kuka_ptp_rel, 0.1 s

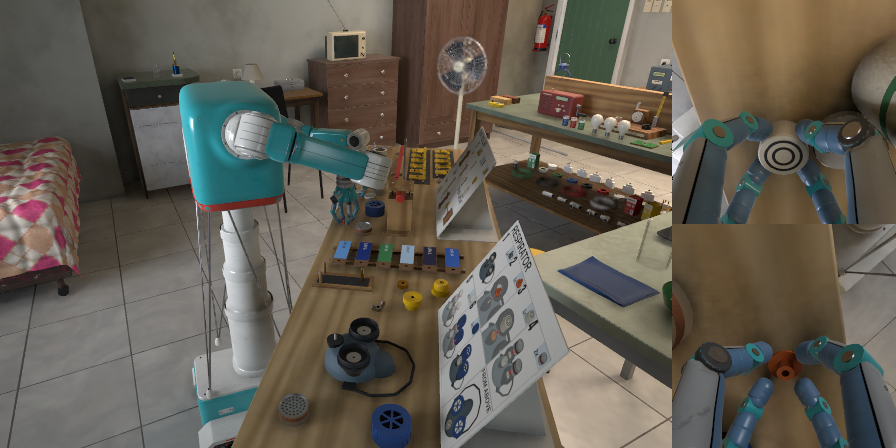R joints 68 22 -83 97 68 -79 -1, 360 -29 15, -1 1 -100, 0 100 1, 28, tips 0 -21 123, 21 0 123, 0 21 123, -21 0 123. L joints 49 29 -48 81 -126 93 58, 493 176 17, 0 -1 -100, 98 18 0, 28, tips 0 20 122, 21 0 122, 0 -21 123, -21 0 122. Torso joints 458. Base. Camera -136 -1387 707, 29 85 -44, 94 -33 -2

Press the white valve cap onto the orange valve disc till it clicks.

R: GRIP(17.3)
R: SET_thumb({thumb_x 0.0, thumb_y 1.1, thumb_z 0.0})
L: GRIP(12.7)
